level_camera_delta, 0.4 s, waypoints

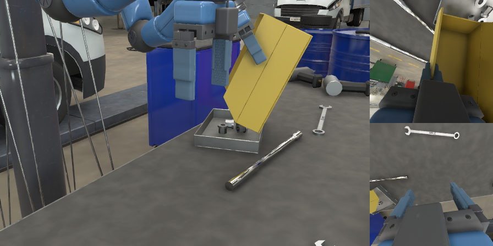R 30 135 557, 0 100 0, -56 0 -83, 94. L 188 155 926, 53 84 -9, 12 3 99, 8. Camera 411, 0 34 94, 100 0 0

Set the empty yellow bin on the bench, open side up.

R499500500 L476490426489464533492
